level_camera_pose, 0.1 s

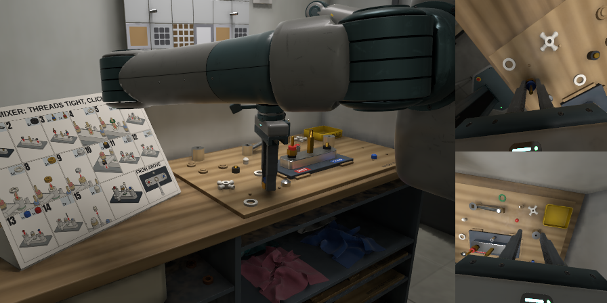R 301 189 1343, 0 100 0, 82 0 57, 49. L 102 357 893, 0 100 1, -18 -1 98, 25. Base. Camera 398, 0 29 96, 100 0 0
R575547586500600500582500557049 L525589473500600501482499598025 B500500500

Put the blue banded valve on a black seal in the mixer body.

L535586479500600500440500580001
